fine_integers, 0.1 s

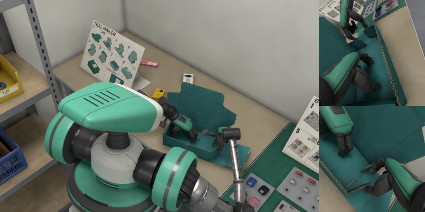R 501 -236 53, -1 0 -100, 94 34 0, 44, tips 15 17 124, 24 76 125, 6 76 125, -10 40 66, -22 39 60. L 490 -57 17, 1 0 -100, -22 98 0, 65, tips 15 -7 124, 24 -87 125, 6 -88 125, -10 -41 65, -21 -39 59. Base. Camera -517 -415 1269, 64 31 -70, 44 -90 0
50065,-23558,5344,-18062,-25611,-3,4404,1520,1730,12424,2355,7622,12529,635,7645,12535,-993,3997,6604,-2159,3923,5959,49042,-5730,1684,-3457,31168,-63,6513,1505,-704,12403,2369,-8651,12530,603,-8781,12468,-974,-4066,6500,-2126,-3877,5873,0,0,0

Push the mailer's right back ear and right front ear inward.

50133,-21863,5310,-18039,-25610,-2,4425,1541,1731,12423,2368,7585,12527,633,7663,12540,-997,4004,6676,-2115,3876,5890,48999,-5535,770,-3464,31202,9,6806,1506,-545,12387,2371,-8847,12537,605,-8814,12486,-990,-4076,6425,-2100,-3874,5878,-10,-4,-1
